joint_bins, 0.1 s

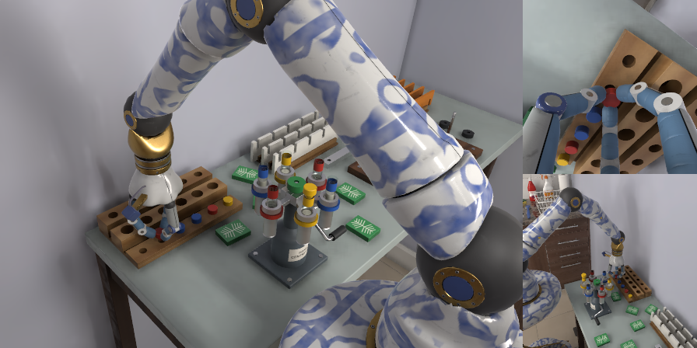R joints -8 46 -3 94 3 39 5, 562 54 44, 1 -1 -100, 100 -1 1, 14, tips 0 -13 146, 14 8 146, -13 8 146. Torso joints 534. Base. Camera -12 408 653, 55 -60 -58, -71 -70 5

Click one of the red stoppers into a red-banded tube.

128 120 128 128 128 136 128 28 128 128 128 128 128 128 128 128 128 128 128 128 128
